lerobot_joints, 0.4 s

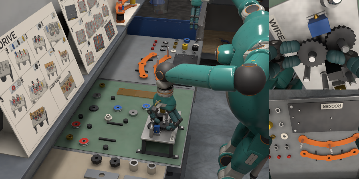R joints 81 92 -38 126 -63 105 150, 321 -296 253, 0 0 -100, -1 100 0, 126, tips 0 -75 146, 12 74 147, -12 74 147. L joints 76 104 -73 117 -80 75 8, 361 421 91, 0 0 -100, 92 -39 0, 34, tips 0 25 129, 12 -26 130, -12 -26 130. Torso joints 473. Base. Camera 215 1522 919, 20 -83 -52, -97 -23 0
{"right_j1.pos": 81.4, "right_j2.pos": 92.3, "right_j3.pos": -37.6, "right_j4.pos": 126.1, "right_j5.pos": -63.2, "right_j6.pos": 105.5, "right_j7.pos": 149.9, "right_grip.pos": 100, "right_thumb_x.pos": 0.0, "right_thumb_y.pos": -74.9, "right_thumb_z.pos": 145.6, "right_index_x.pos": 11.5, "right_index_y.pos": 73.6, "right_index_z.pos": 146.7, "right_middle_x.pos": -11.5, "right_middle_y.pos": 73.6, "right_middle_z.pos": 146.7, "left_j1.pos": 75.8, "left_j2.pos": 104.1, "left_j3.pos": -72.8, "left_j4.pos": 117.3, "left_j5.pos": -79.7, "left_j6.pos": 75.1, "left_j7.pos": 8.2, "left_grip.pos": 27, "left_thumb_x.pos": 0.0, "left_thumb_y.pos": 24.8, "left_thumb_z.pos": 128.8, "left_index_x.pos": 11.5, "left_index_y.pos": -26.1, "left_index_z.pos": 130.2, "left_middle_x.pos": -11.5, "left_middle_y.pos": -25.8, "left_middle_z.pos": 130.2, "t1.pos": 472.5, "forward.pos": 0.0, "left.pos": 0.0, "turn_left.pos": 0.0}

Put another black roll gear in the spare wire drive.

{"right_j1.pos": 81.4, "right_j2.pos": 92.2, "right_j3.pos": -37.6, "right_j4.pos": 126.1, "right_j5.pos": -63.2, "right_j6.pos": 105.5, "right_j7.pos": 149.9, "right_grip.pos": 100, "right_thumb_x.pos": 0.0, "right_thumb_y.pos": -74.9, "right_thumb_z.pos": 145.6, "right_index_x.pos": 11.5, "right_index_y.pos": 73.6, "right_index_z.pos": 146.8, "right_middle_x.pos": -11.5, "right_middle_y.pos": 73.6, "right_middle_z.pos": 146.8, "left_j1.pos": 75.8, "left_j2.pos": 104.1, "left_j3.pos": -72.8, "left_j4.pos": 117.3, "left_j5.pos": -79.6, "left_j6.pos": 75.1, "left_j7.pos": 8.1, "left_grip.pos": 32, "left_thumb_x.pos": 0.0, "left_thumb_y.pos": 28.1, "left_thumb_z.pos": 128.9, "left_index_x.pos": 11.5, "left_index_y.pos": -29.4, "left_index_z.pos": 130.3, "left_middle_x.pos": -11.5, "left_middle_y.pos": -29.1, "left_middle_z.pos": 130.3, "t1.pos": 472.6, "forward.pos": 0.0, "left.pos": 0.3, "turn_left.pos": 0.0}
